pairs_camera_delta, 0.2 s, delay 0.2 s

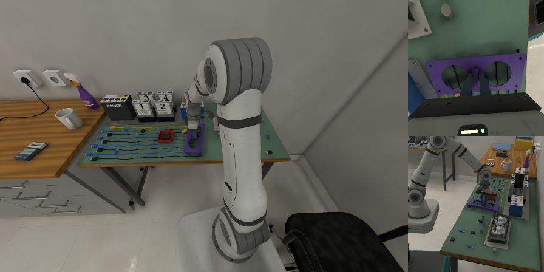R -49 -9 757, 0 69 73, -10 72 -68, 15. Camera 590, 0 -69 -72

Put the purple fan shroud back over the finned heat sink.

position x=+0 y=-9 z=-9 rotation rx=+0.0 ry=+0.0 rz=+0.0 grip=-15
